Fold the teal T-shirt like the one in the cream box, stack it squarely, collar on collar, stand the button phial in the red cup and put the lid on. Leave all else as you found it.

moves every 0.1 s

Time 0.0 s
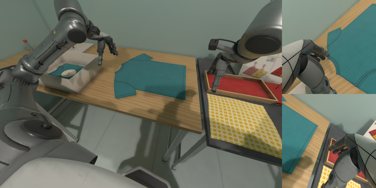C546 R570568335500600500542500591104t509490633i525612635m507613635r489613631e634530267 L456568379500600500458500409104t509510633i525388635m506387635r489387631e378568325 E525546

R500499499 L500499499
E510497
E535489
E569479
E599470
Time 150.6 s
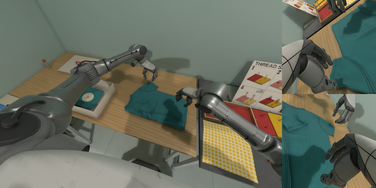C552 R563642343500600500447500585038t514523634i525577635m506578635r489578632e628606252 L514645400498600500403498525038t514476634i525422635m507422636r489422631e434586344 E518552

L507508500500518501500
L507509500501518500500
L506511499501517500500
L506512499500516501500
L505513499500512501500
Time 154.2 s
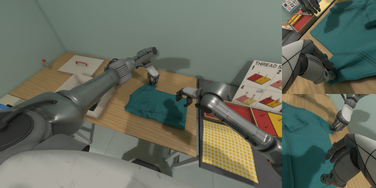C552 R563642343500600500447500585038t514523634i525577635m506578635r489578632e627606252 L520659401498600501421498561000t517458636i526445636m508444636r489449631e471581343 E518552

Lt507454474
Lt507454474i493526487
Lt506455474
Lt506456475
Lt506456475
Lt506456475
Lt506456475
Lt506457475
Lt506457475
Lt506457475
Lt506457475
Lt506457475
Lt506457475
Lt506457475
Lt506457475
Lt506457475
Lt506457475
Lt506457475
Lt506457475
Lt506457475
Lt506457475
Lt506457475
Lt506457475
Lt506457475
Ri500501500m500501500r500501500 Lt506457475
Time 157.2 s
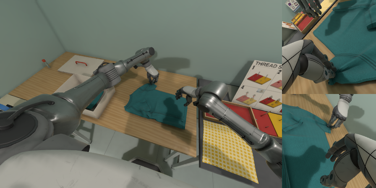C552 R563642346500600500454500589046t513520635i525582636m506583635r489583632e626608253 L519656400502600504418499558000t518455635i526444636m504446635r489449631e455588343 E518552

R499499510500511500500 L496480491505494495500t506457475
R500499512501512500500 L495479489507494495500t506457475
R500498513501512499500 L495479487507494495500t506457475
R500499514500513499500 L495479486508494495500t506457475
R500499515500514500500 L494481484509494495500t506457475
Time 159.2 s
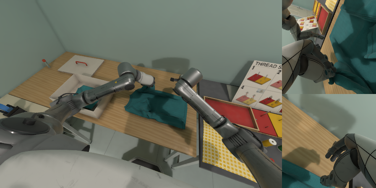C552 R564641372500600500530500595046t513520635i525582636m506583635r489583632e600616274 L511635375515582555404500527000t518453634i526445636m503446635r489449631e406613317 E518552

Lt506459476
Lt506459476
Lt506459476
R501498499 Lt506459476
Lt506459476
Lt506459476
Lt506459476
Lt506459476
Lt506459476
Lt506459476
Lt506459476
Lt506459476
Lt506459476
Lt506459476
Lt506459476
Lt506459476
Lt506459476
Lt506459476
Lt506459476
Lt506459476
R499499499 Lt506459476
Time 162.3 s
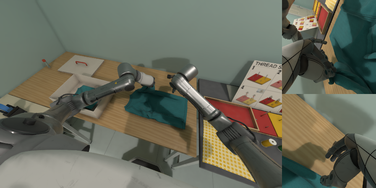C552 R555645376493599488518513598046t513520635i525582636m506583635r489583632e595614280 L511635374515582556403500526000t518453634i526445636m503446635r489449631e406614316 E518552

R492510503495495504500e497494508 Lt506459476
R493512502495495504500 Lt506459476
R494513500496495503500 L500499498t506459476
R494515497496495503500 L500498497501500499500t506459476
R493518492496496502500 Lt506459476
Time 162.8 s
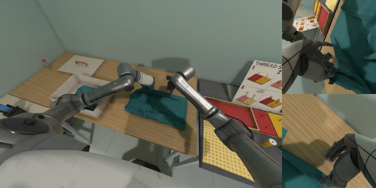C552 R552652376489597479509522597046t513520635i525582636m506583635r489583632e593612283 L511635374515581556403500526000t518453634i526445636m503446635r489449631e405614315 E518552

R493516488497497502500 L500498498501499500500t506459476
R493509484498498501500 Lt506459476
R495503481 L500499498t506459476
R497500480500499500500 L500498497t506459476
R499499480 Lt506459476
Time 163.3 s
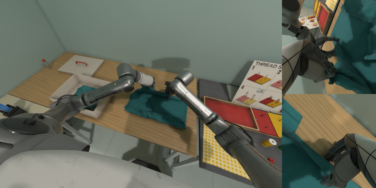C552 R548657367489596475505525597046t513520635i525582636m506583635r489583632e594616278 L511634373515581557403500525000t518453634i526445636m503446635r489449631e405614315 E518552

R500498482 L500498498501499500500t506459476
R500497485 L500499498t506459476
R500495487 L500499497t506459476
R501494489 L500498498501500500500t506459476
R501494490 L500498498t506459476
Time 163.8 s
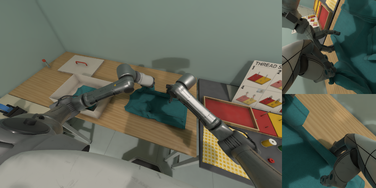C552 R548655361489596476505525597046t513520635i525582636m506583635r489583632e597619273 L511634373515580558403500524000t518453634i526445636m503446635r489449631e405615314 E518552

R501496493 Lt506459476
L500499498500499500500t506459476
R501499499 Lt506459476
Lt506459476
Lt506459476
Lt506459476
Lt506459476
R501499498 Lt506459476
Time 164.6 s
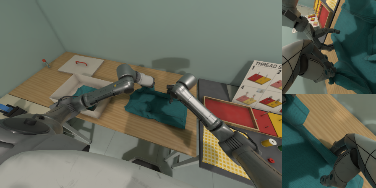C552 R549654359489596475505526597046t513520635i525582636m506583635r489583632e597619272 L510634373514580558403500524000t518453634i526445636m503446635r489449631e405615314 E518552

R503499497500499501500 L500499498t506459476
R505498496 L500499498501500500500t506459476
R507498494500498501500 L500499497t506459476
R509498493500496500500 L500499497501499499500t506459476
R512498492500496500500 L500499496502499499500t506459476
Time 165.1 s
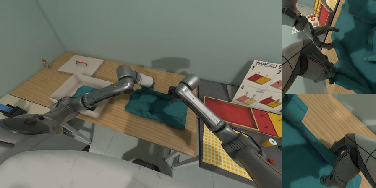C552 R551654357489596475501526597046t513520635i525582636m506583635r489583632e600619270 L510634372514579559403500523000t518453634i526445636m503446635r489449631e405616313 E518552

R513499492500496501500 L500500496t506459476
R513499492 L499499496501499500500t506459476
R515499492500498501500 L499499496501499500500t506459476
R515498493 L500500496502499500500t506459476
R514498494 L500500496t506459476
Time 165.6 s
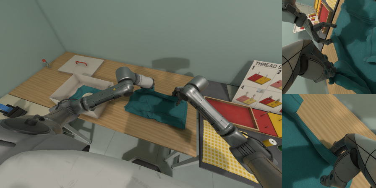C552 R559654354489596474496525597046t513520635i525582636m506583635r489583632e606619265 L510634371514578561402500522000t518453634i526445636m503446635r489449631e405618311 E518552

R512499495 L499499497501499500500t506459476
R510500495 L499499498501499500500t506459476
R509499496 L500499498t506459476
R506499497 L500499497501500500500t506459476
R503499499 Lt506459476
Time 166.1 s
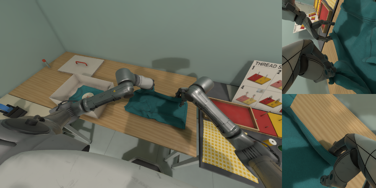C552 R564654352488596474496526597046t513520635i525582636m506583635r489583632e609618263 L510634370513577563402500521000t518453634i526445636m503446635r489449631e404619310 E518552

Lt506459476
Lt506459476
Lt506459476
Lt506459476
Lt506459476
Lt506459476
R501499499500501500500 Lt506459476
R503498498500502499500 Lt506459476
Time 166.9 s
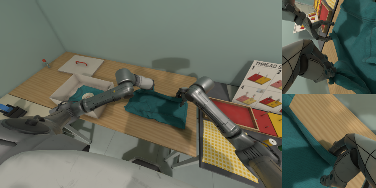C552 R564654352488596474497526597046t513520635i525582636m506583635r489583632e609618263 L510634370513577563402500521000t518453634i526445636m503446635r489449631e404619309 E518552

R506498498500503499500e504497500 Lt506459476
R509498497500504499500 Lt506459476
R510498497500505499500 Lt506459476
R510497497500506499500 Lt506459476
R509497497500507499500 Lt506459476
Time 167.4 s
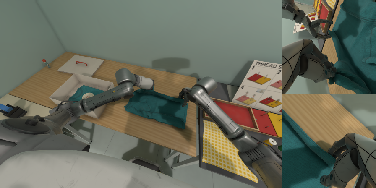C552 R569653351488596475505526597046t513520635i525582636m506583635r489583632e611618261 L510634370513577563402500521000t518452634i526445636m503446635r489449631e404619310 E518552

R508497497500507498500 Lt506459476
R506497498500507498500 Lt506459476
R505497498499506498500 Lt506459476
R504497498499505499500 Lt506459476
R502497498500504499500 Lt506459476
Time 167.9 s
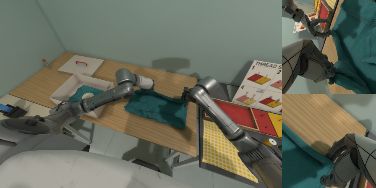C552 R572651350487596476518526595046t513520635i525582636m506583635r489583632e611618260 L510634370513577563402500521000t518452634i526445636m503446635r489449631e404619309 E518552

R501498498500503499500 Lt506459476
Lt506459476
Lt506459476
Lt506459476
Lt506459476
R500500500501500500500t501505500i500497500m500497500r500497500 Lt506459476
R501501501502501499500t501507500i500495500m500495500r500495500 Lt506459476
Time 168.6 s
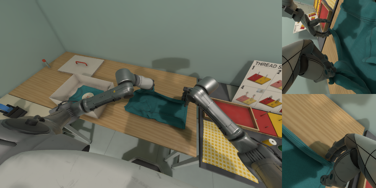C552 R572652350488597477520525595043t514522635i525581636m506581635r489582632e611618260 L510634370513577563402500521000t518452634i526445636m503446635r489449631e404619309 E518552

R501503501502501498500t501507500i500495500m500495500r500495500 Lt506459476
R501503501502501498500t501505500i500495500m500495500r500495500 Lt506459476
R501503501503502498500t501505500i500495500m500495500r500495500 Lt506459476
R502503501503502498500t501505500i500495500m500495500r500494500 Lt506459476
R502503501t501505500i500495500m500495500r500494500 Lt506459476
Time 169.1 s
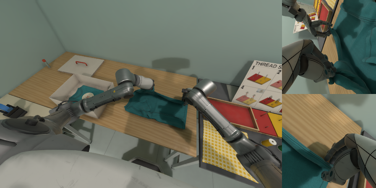C552 R573654352491598481523520595026t515531635i525573636m506573635r489573632e610620259 L510634370513577563402500521000t518452634i526445636m503446635r489449631e404619310 E518552

R501502501502501499500t501504500i500495500m500495500r500494500 Lt506459476
R501501501502501499500t501505500i500495500m500495500r500494500 Lt506459476
R501501500502501499500t501505500i500494500m500495500r500494500 Lt506459476
R501501500t501505500i500494500m500495500r500494500 Lt506459476
Rt501505500i500494500m500495500r500494500 Lt506459476
